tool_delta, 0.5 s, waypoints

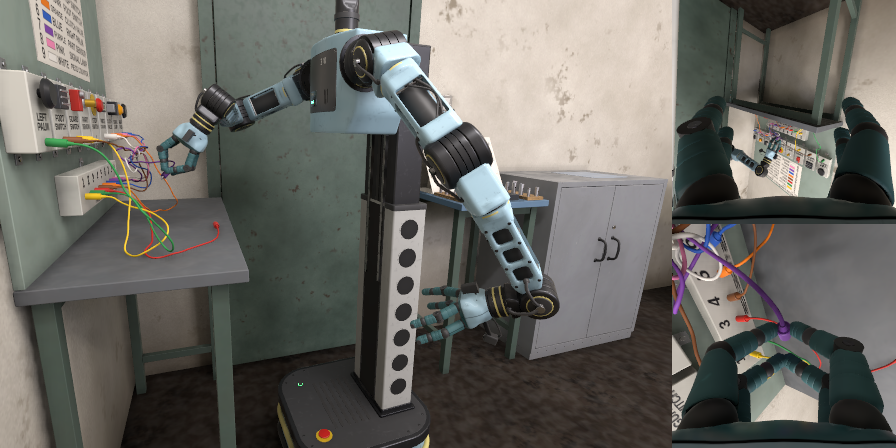R -438 109 1012, -60 79 -13, 79 61 7, 8, tips 18 -12 129, 19 12 129, -19 5 126, -19 -5 126. L 200 378 752, -84 39 38, -37 12 -92, 112, tips 19 66 131, 19 -66 131, -19 -66 131, -19 66 131. Base. Camera 1101, 1 24 97, 100 -2 0

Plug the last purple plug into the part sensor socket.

R477441453510478597492t500521488i500468479m500476484r500524484 L500500500500500500500t500500500r500500500 B500500500
